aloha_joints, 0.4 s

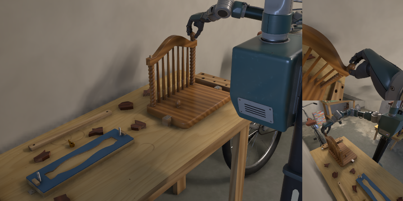R joints 77 77 -67 104 54 -54 37, 611 -383 1092, 33 -10 -94, 94 -4 34, 20, tips 11 35 125, 23 70 127, 3 70 127, -10 40 66, -21 39 59. Torso joints 696. Base. Camera -336 868 1558, 63 -63 -46, -72 -69 -5
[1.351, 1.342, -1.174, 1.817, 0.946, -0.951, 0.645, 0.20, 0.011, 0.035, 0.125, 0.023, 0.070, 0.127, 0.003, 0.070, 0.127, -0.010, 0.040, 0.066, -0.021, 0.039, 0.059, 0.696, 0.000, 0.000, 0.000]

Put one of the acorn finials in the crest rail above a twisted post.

[1.343, 1.342, -1.176, 1.818, 0.940, -0.943, 0.650, 0.05, 0.011, 0.043, 0.123, 0.023, 0.068, 0.127, 0.004, 0.063, 0.125, -0.011, 0.040, 0.067, -0.021, 0.039, 0.059, 0.696, 0.000, 0.000, 0.000]
